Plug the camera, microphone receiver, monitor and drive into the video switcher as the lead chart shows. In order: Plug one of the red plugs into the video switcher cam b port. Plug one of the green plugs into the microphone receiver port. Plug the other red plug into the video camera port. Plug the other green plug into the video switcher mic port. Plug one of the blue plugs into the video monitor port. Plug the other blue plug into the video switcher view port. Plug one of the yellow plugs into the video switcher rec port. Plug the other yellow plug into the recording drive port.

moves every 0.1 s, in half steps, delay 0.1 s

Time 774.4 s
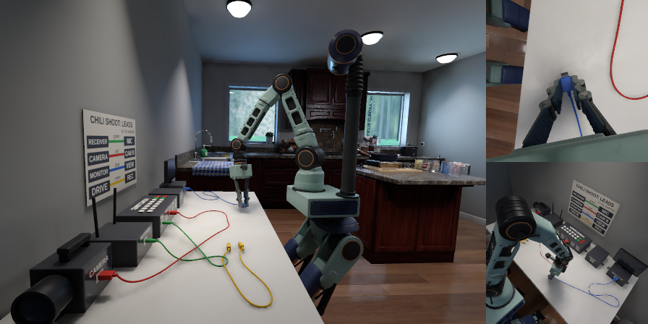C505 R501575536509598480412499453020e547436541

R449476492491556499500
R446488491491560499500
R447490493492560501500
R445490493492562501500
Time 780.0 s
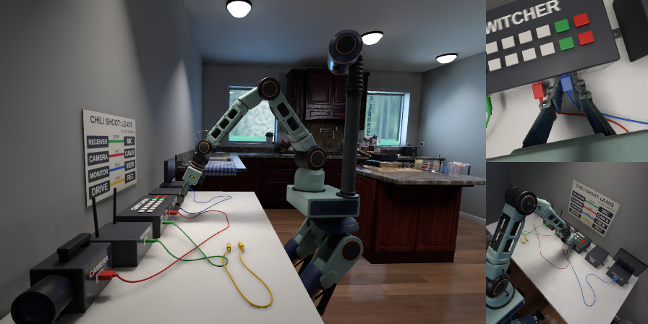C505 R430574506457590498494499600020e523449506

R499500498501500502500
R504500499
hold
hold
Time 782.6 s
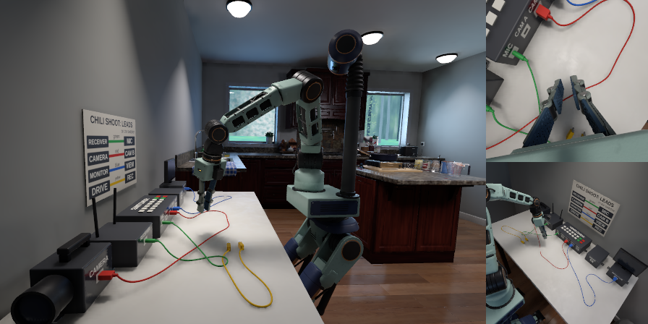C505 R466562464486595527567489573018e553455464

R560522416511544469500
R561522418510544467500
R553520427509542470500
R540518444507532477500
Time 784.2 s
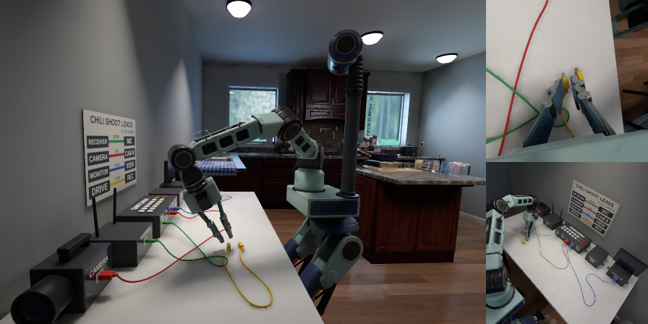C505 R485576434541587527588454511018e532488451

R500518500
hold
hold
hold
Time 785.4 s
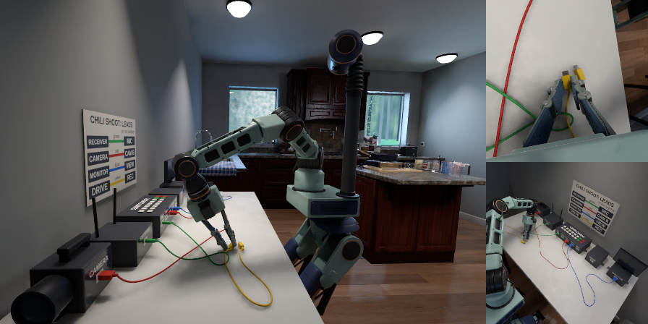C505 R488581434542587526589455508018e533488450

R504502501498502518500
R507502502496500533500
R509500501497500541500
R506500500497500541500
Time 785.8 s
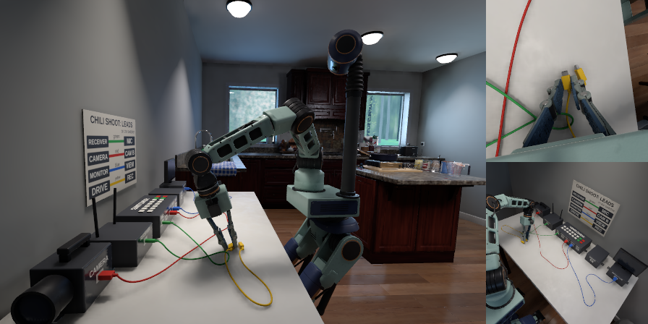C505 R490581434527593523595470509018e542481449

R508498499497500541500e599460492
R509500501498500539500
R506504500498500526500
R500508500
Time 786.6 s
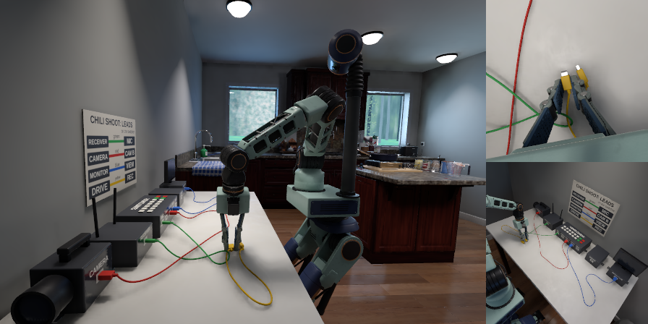C505 R491582434498598521600500509018e565471448

R502502499500500500491
R502502499500500500491
R502502499500500500491
hold
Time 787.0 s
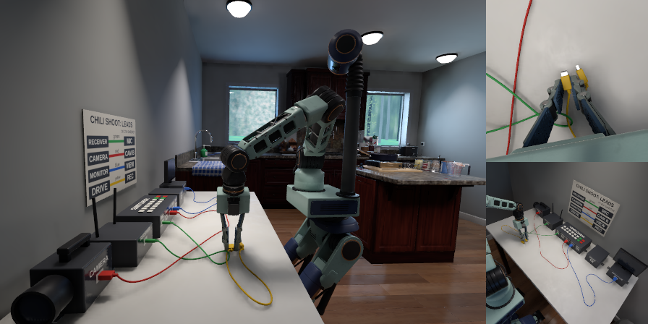C505 R491582434498598521600500509017e565471448

hold
hold
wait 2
R500480500
R499456503500498500500
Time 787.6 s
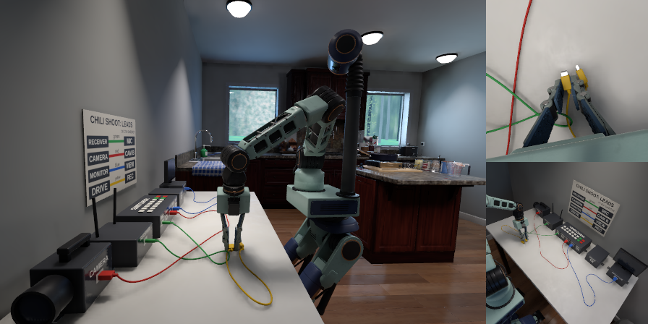C505 R491582434498598521600500509016e565471448

R489438525500486500500
R479436549499474498500
R468454574499462498500
R462474593499452498500
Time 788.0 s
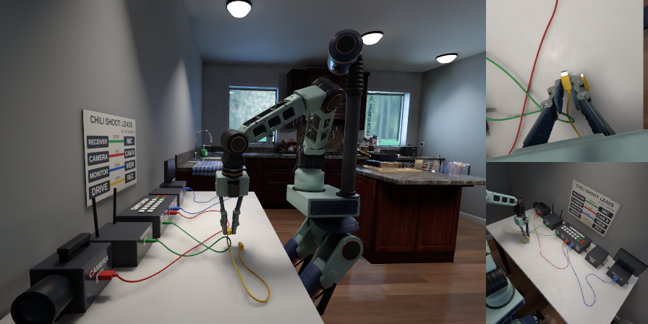C505 R488570441495598520598500522016e566463454

R458486601500448500500
R456486601498446501500
R459488598497448499500
R459490598499448498500e467462566
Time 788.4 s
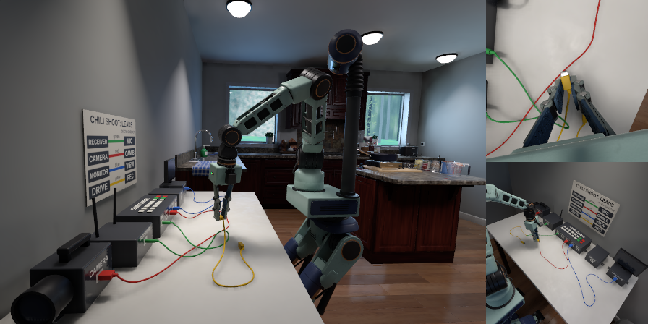C505 R479566463489598515581500558016e560451467

R459492598500448500500e467468564
R459494596498448501500e462470570
R458496599497448499500e457474572
R459498598497448499500e455482572
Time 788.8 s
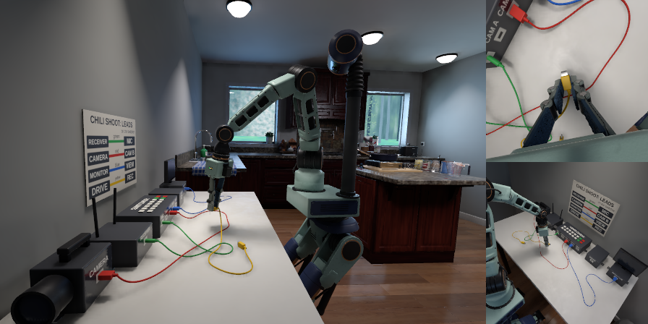C505 R470565484485599508553501584016e552443482

R461500596497448499500e456488570
R460502594498448501500e457494565
R461502589498450501500e457500559
R464502586497454499500e457504555
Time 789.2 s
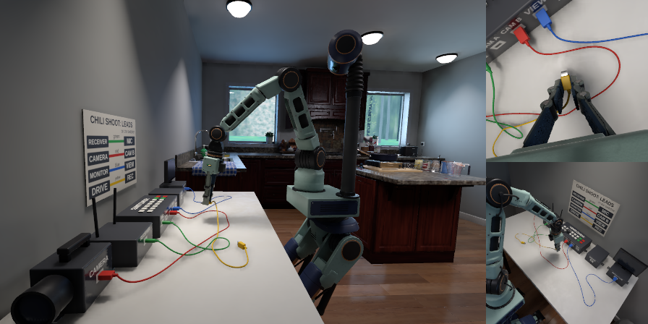C505 R462565505484599500518503598016e542440497

R474502566497464499500e465506541
R482502546498476501500
R491500522501488502500
hold
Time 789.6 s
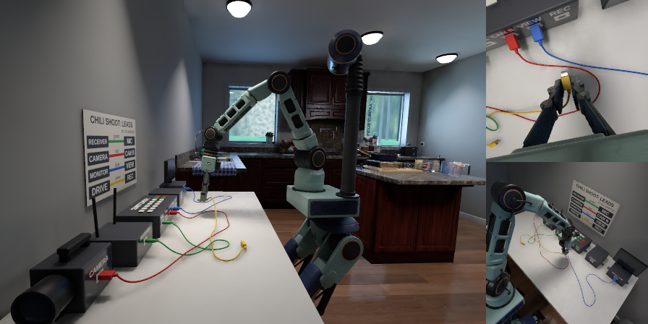C505 R456566518486599495495505600016e534442506

hold
hold
hold
R484506503
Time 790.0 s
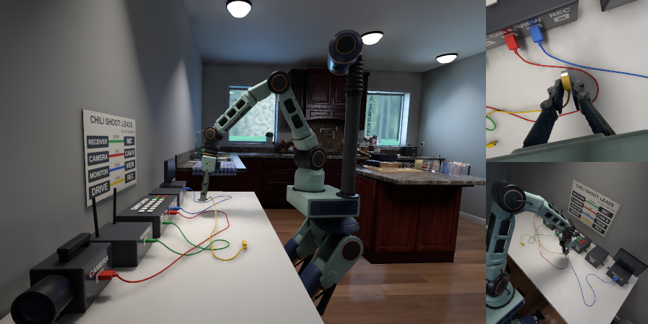C505 R456565518485599495494504600016e534442506

R465514508
R442524515
R430528517498500501500
R430524513
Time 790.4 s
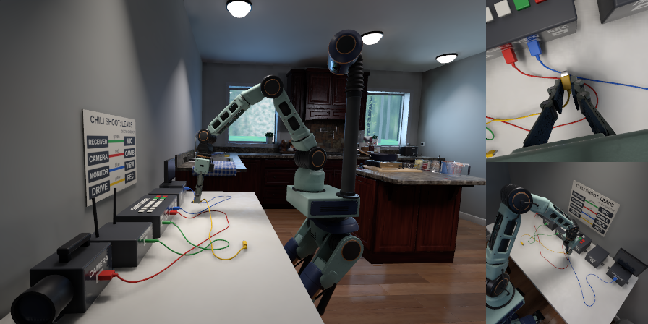C505 R447569520486599495494504600016e527446506

R439518508
R454512501
R466508499
R482504498
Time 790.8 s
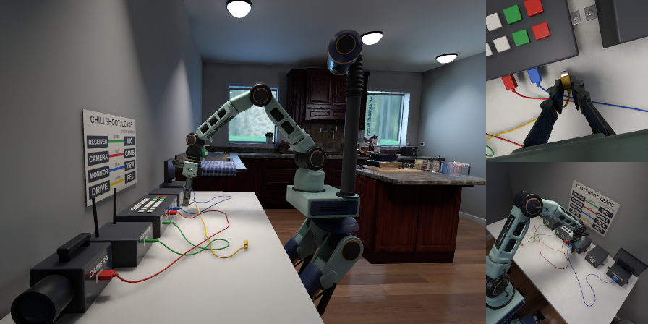C505 R435573521486599494494505600016e517454507

R496500499
hold
hold
hold
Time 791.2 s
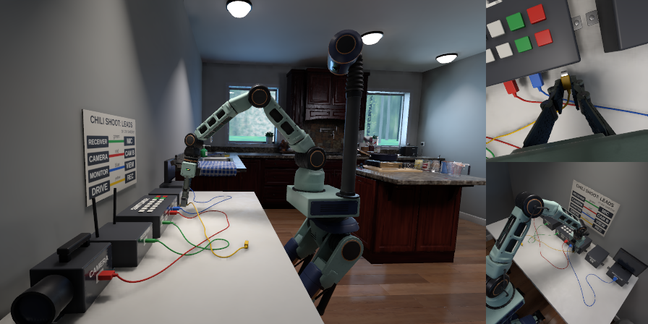C505 R434573521485599494494505600016e515455506

hold
R496500499
R490500501
R488500502
R490500501
R489500499
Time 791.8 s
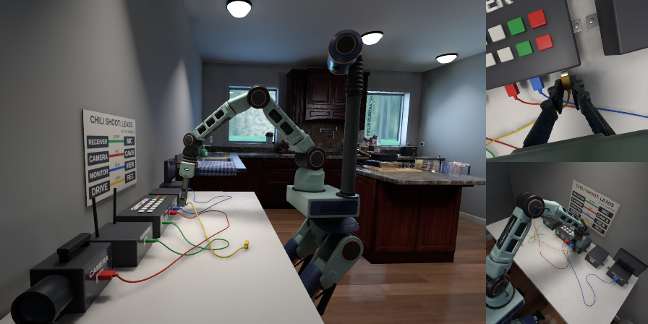C505 R432573521485599494494505600016e514456507

R489500499
R487502498
R485502499
R483502499
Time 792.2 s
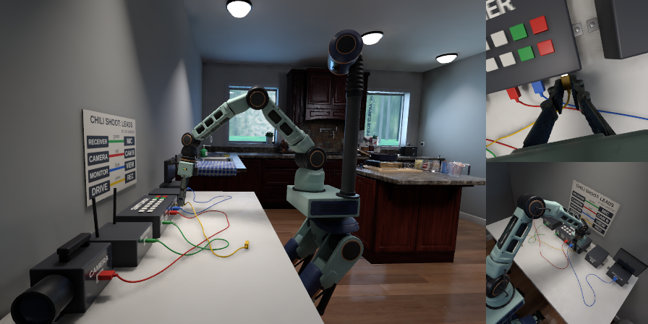C505 R431573521486599494494505600016e513457507

R480502498
R476502498
R474502498
R476502498
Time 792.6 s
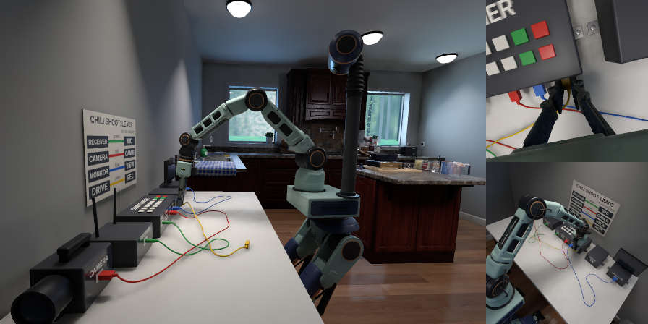C505 R429573521487599494494505600016e512459507

R472502497
R496504499500500500500
R497502499499500504500
hold
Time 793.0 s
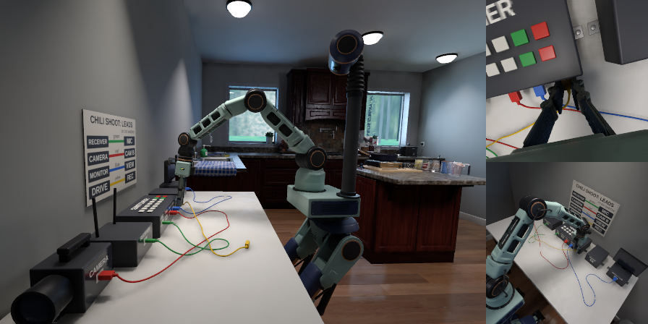C505 R429573521488599494494505600016e511460507

R496502499
hold
hold
R500500500499500503500
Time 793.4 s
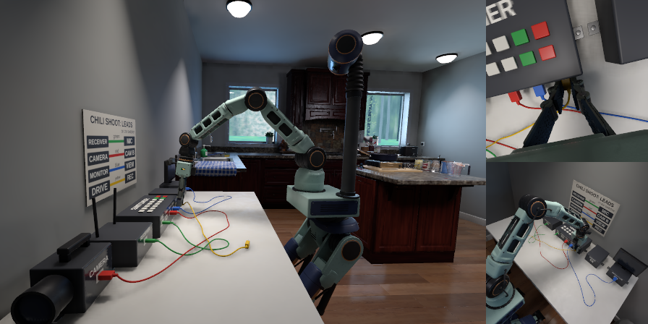C505 R429573521487599494493505600016e512459507

R504500499
R504500501501500502500
hold
hold
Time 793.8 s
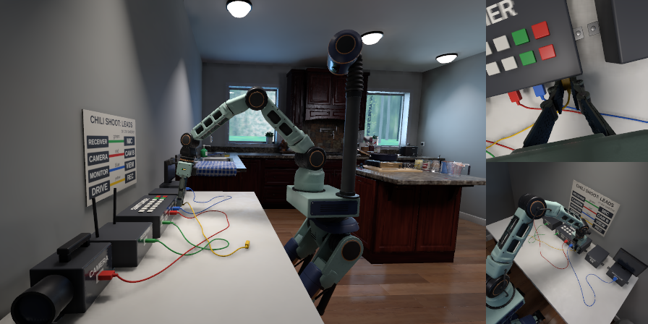C505 R429573521485599494493505600016e513458507

R502500499499500498519
R500500500
hold
hold
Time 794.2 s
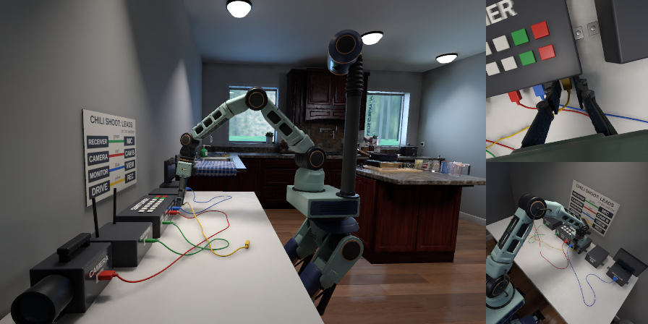C505 R429573521485599494493505600033e512458507

hold
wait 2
R508480499
R522458501
R541438503
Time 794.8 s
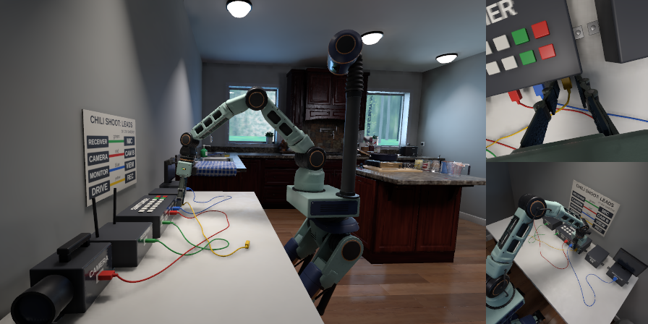C505 R430571521486599494493505600035e513457507

R556430504
R571434505
R578446505
R563464506
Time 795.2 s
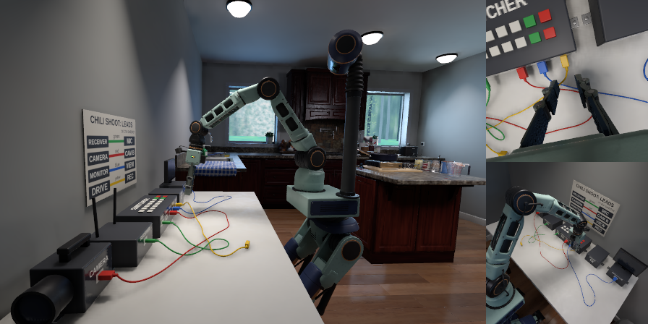C505 R441557522485599494493505600035e527445509

R546476504
R522490501
R506496500
hold
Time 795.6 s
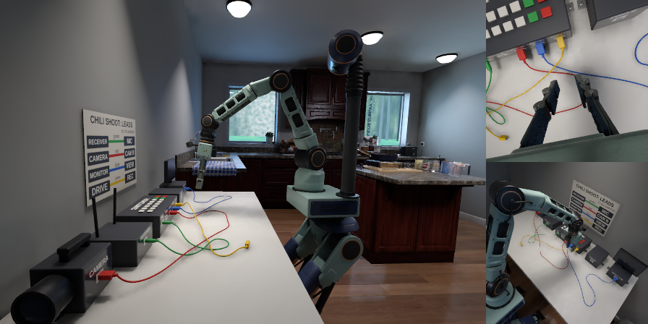C505 R451552523485599494493505600035e537439511

hold
hold
B498504500
B495512500
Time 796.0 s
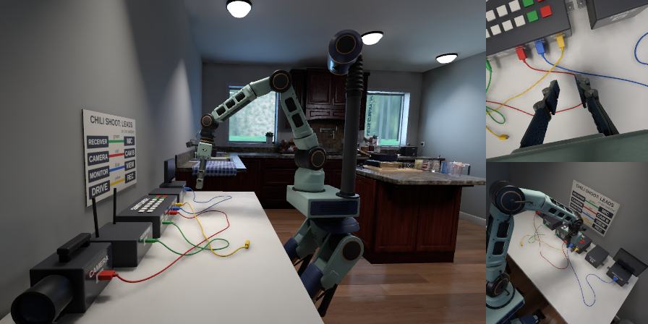C505 R452552523485599494493505600035e537439511

B492520500
B490526500
R500500500 B489529500
B488531500
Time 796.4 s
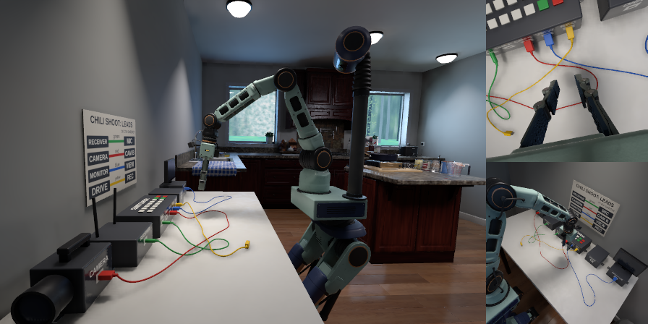C505 R456552514486599494493506600035e541439504

B488530500
B489527500
B491522500
B495514500
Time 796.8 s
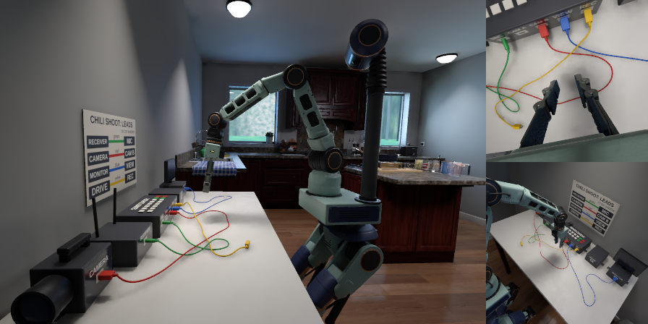C505 R463552502485599494493505600035e548439491

hold
hold
hold
hold
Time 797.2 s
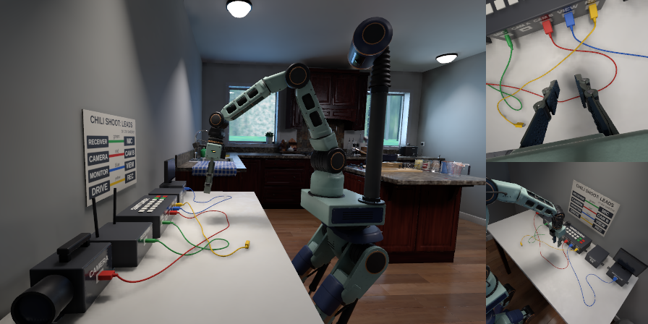C505 R464552500485599494493505600035e549439488

hold
hold
R510504486500514500482
R521510468503530501500
R533514449504544501500
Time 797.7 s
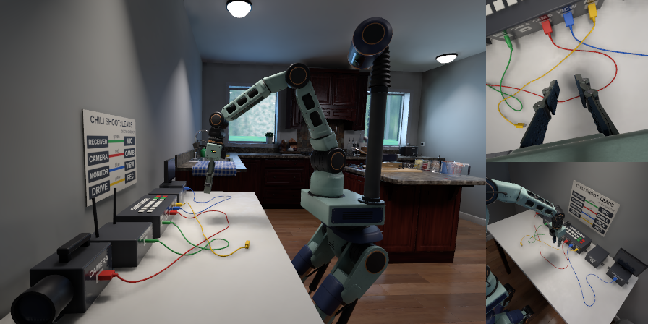C505 R464552499485599494498505600035e550439488

R540518436504556501500
R546522430504562501500
R547522427506566500500
R548522429508566497500
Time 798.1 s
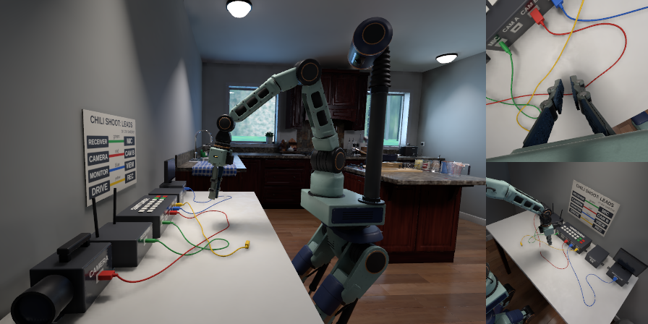C505 R473556486484599504536502593017e557438479

R548522429508564493500e514524422
R548522429508564487500
R546520430509564484500
R546520431510564480500
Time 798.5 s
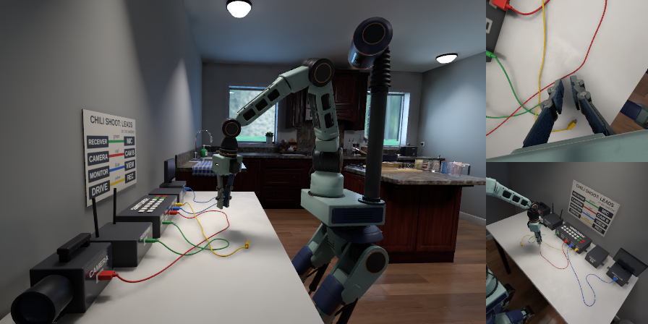C505 R483560471493598516575494566017e561442463

R546520431509560476500
R545520432507558472500
R543520435509558470500
R544520437509556470500
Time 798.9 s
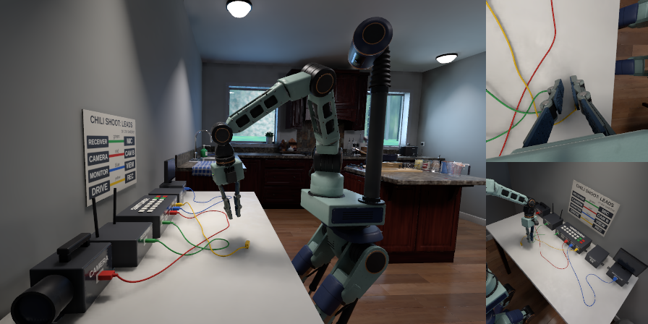C505 R493564456518596521594477525017e556453449

R541518440507554472500
R531514454503542478500
R521510468501530485500
R511504483499514492500
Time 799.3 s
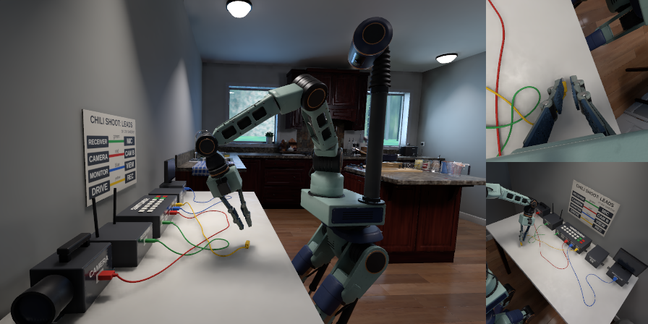C505 R502568443544589515590458487017e548464442

R503500495499504496500
hold
hold
R495514497
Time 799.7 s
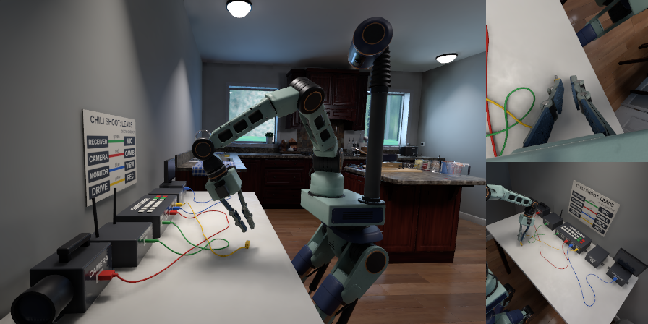C505 R503569441548587512587454481017e546466442

R489528498
R482540498500498500500
R482546496
R488540496
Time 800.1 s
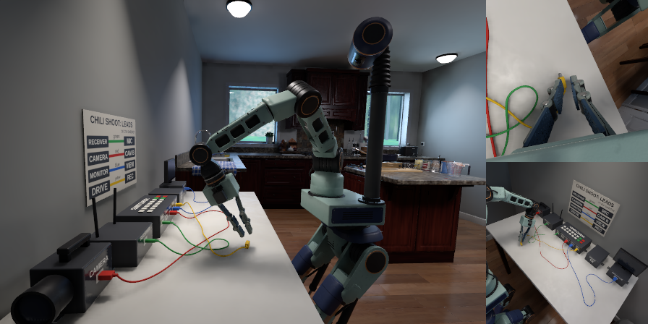C505 R501574441548587513587454482017e543470441

R495530497e496520489
R500514500
hold
hold
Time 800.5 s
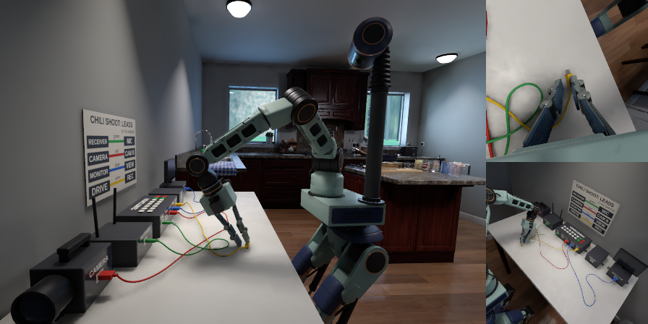C505 R499580440548587513587454482017e541474439

R508502499
R514502497
R518504496
R516506497
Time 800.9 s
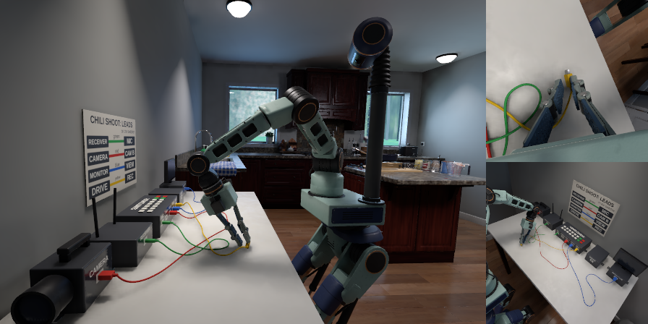C505 R500580440548587512587454482017e542473439

R510508499
R506508500
R502508499
R500508500502500506500
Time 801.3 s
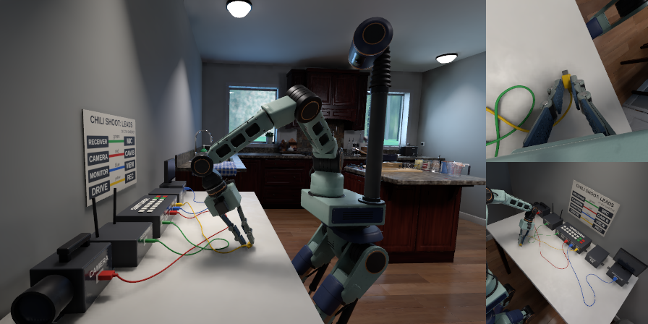C505 R503580439548587512587454483018e543473438

R502504499504500518500
R506502500507500533500
R506502500507500540500
R508502499508500542500
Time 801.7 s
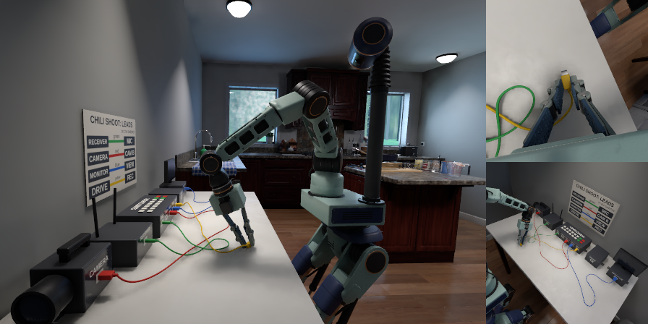C505 R504581439537592515592466481017e551468437

R508500497510500541500
R509500497509498539500
R506506498506498523500
R503510501503500508500
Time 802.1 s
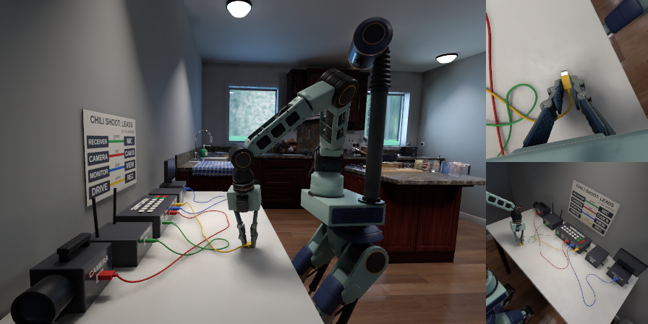C505 R505582439508598520598496481017e570461435

R498508501
hold
hold
R500504500500500500491
R500504500500500500491
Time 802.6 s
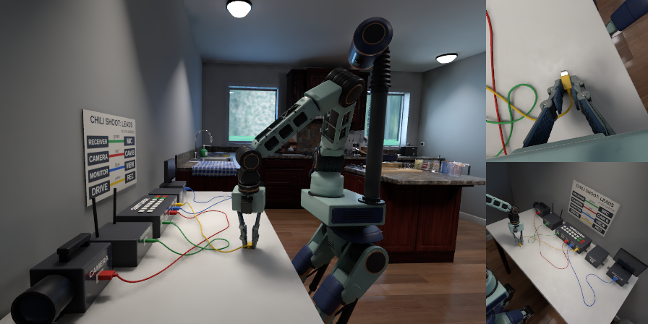C505 R506582439504598521598500481017e572461434

R500504500500500500491
hold
hold
hold
